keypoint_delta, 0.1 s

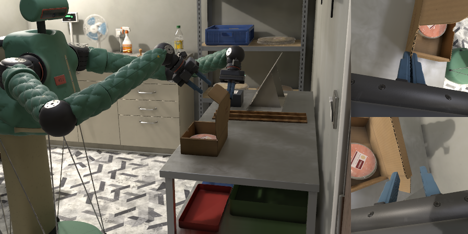R 101 378 1648, 75 66 9, 66 -72 -21, 40. L 230 478 1863, -19 82 -54, -96 -4 28, 2. Base. Camera 666, -1 29 96, 100 4 0

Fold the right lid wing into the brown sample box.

R518482471474512521484525516 L501500501502500496493500499 B500500500
